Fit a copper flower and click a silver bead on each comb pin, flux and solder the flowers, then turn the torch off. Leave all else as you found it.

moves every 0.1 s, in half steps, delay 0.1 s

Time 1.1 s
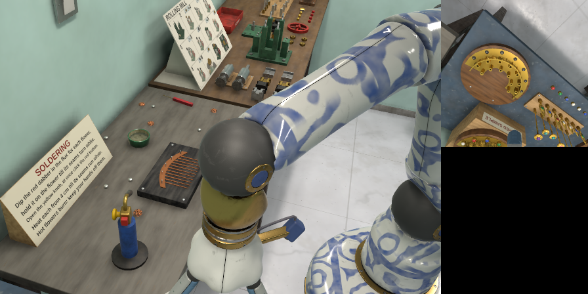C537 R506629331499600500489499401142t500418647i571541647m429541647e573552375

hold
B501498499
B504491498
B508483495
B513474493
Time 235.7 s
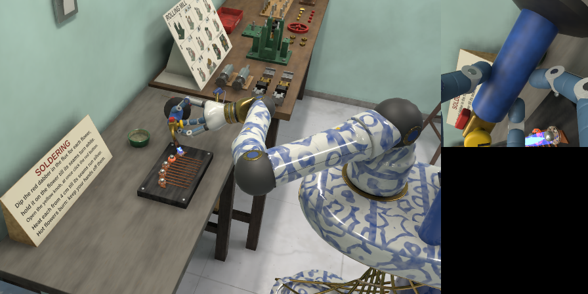C537 R478683514407533516529593478037t500467646i518514644m481514645e527652423

hold
hold
hold
hold
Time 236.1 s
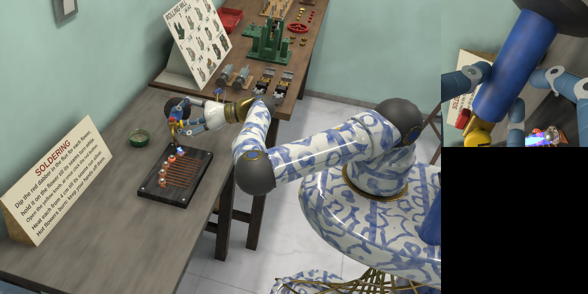C537 R478683514407533516529593478037t500467646i518514644m481514645e527652423

hold
hold
hold
hold
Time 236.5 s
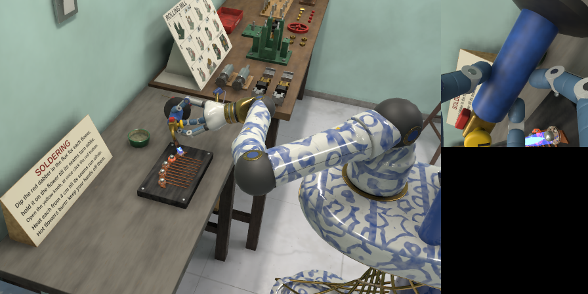C537 R478683514407533516529593478037t500467646i518514644m481514645e527652423

hold
hold
hold
hold
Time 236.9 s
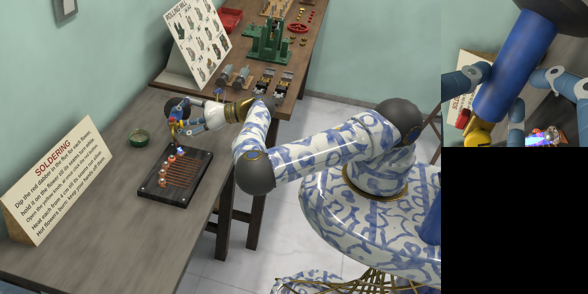C537 R478683514407533516529593478037t500467646i518514644m481514645e527652423

hold
hold
hold
hold
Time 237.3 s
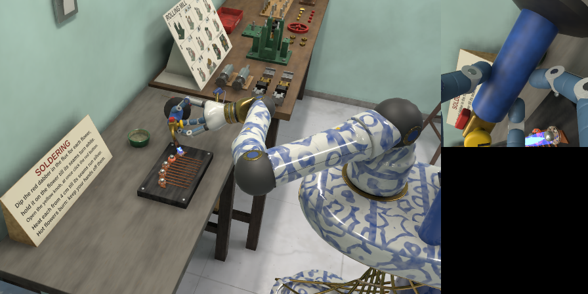C537 R478683514407533516529593478037t500467646i518514644m481514645e527652423

hold
hold
hold
hold
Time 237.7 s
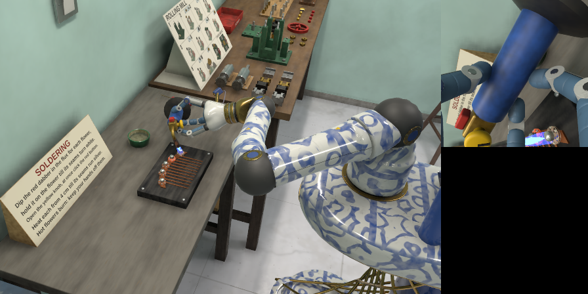C537 R478683514407533516529593478037t500467646i518514644m481514645e527652423

hold
hold
hold
hold
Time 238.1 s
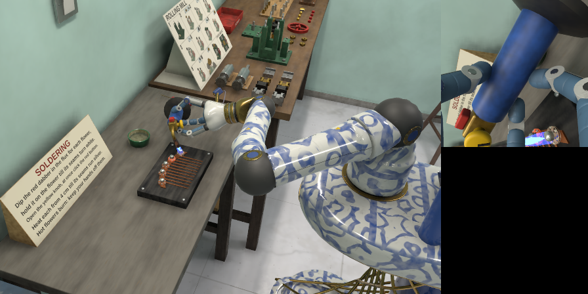C537 R478683514407533516529593478037t500467646i518514644m481514645e527652423

hold
hold
hold
hold
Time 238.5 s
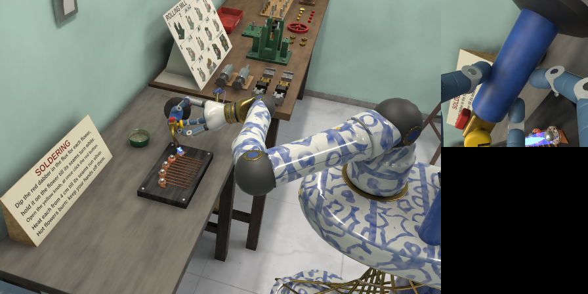C537 R478683514407533516529593478037t500467646i518514644m481514645e527652423

hold
hold
hold
hold
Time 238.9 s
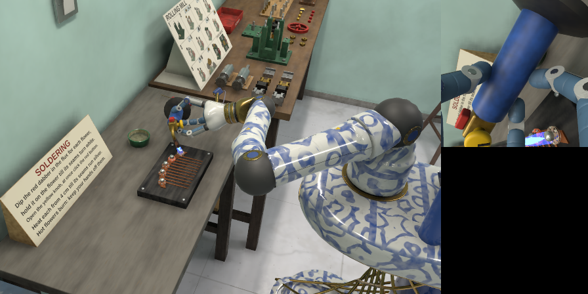C537 R478683514407533516529593478037t500467646i518514644m481514645e527652423

hold
hold
hold
hold
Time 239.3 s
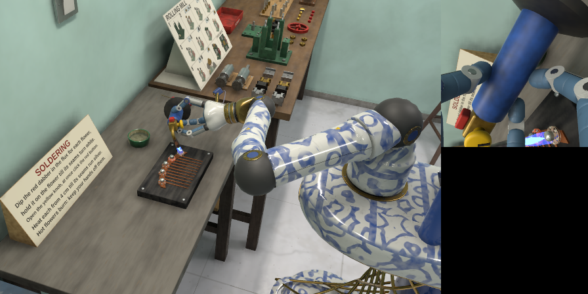C537 R478683514407533516529593478037t500467646i518514644m481514645e527652423

hold
hold
hold
hold
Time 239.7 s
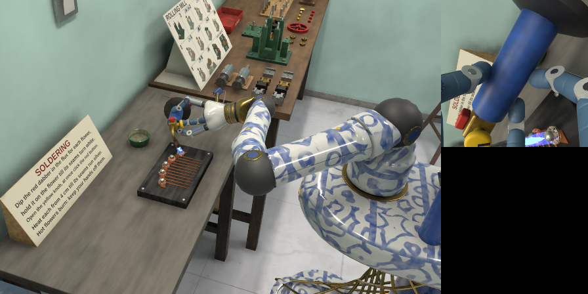C537 R478683514407533516529593478037t500467646i518514644m481514645e527652423

hold
hold
hold
hold
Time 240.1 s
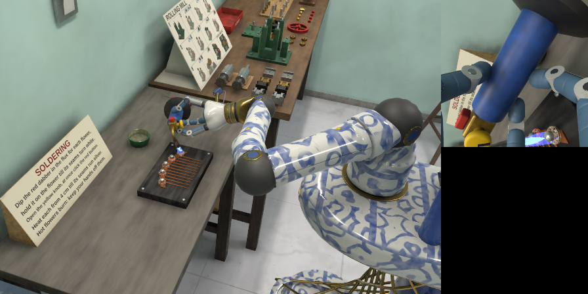C537 R478683514407533516529593478037t500467646i518514644m481514645e527652423

hold
hold
hold
hold
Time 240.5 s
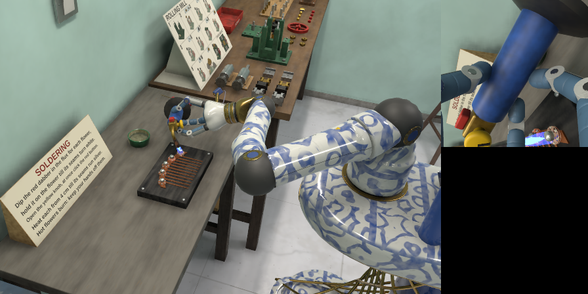C537 R478683514407533516529593478037t500467646i518514644m481514645e527652423

hold
hold
hold
hold
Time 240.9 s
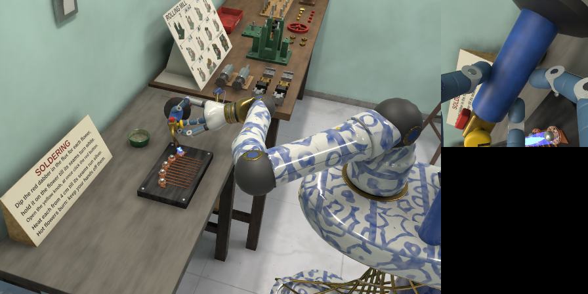C537 R478683514407533516529593478037t500467646i518514644m481514645e527652423

hold
hold
hold
hold
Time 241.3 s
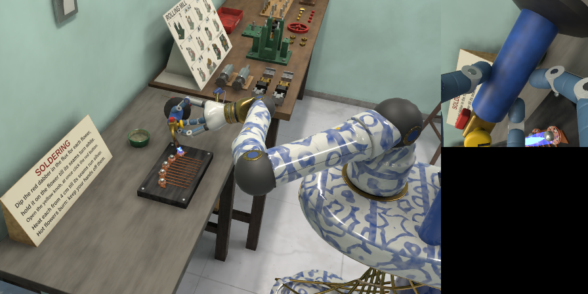C537 R478683514407533516529593478037t500467646i518514644m481514645e527652423

hold
hold
hold
hold
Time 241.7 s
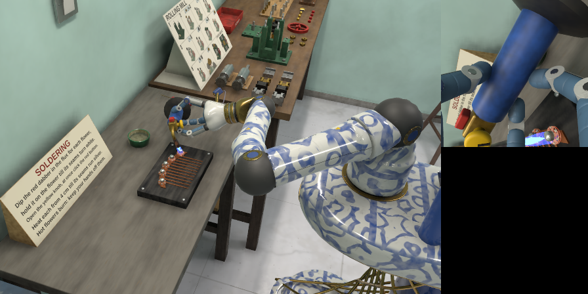C537 R478683514407533516529593478037t500467646i518514644m481514645e527652423

hold
hold
hold
hold
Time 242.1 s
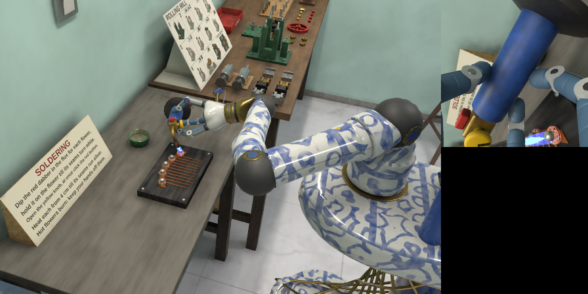C537 R478683514407533516529593478037t500467646i518514644m481514645e527652423

hold
hold
hold
hold
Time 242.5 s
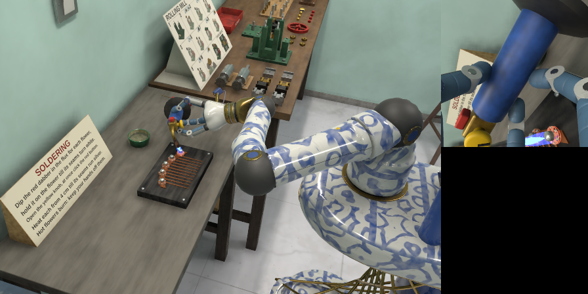C537 R478683514407533516529593478037t500467646i518514644m481514645e527652423

hold
hold
hold
hold
